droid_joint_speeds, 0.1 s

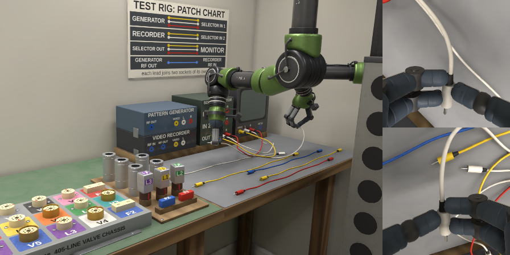R joints -31 -24 112 -32 -109 -43, 298 -174 111, 20 0 -98, 29 95 6, 4, tips 0 -14 126, 12 7 130, -12 9 129. L joints -7 -9 97 -16 -105 -45, 393 183 77, 17 -22 -96, -61 74 -28, 4, tips 0 13 126, 12 -7 130, -12 -10 130. Torso joints 757. Base. Camera -471 1099 413, 72 -66 -21, -67 -74 3

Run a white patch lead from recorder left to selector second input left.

[-0.40, 0.55, -0.30, -0.13, -0.15, -0.21, 1.00, 0.000, 0.000, 0.000, 0.000, 0.000, 0.000, 0.000, 0.000, 0.000, 0.20, 0.06, -0.06, -0.07, 0.48, -1.02, 1.00, 0.000, 0.000, 0.000, 0.000, 0.000, 0.000, 0.000, 0.000, 0.000, 0.000, 0.000, 0.000, 0.00]
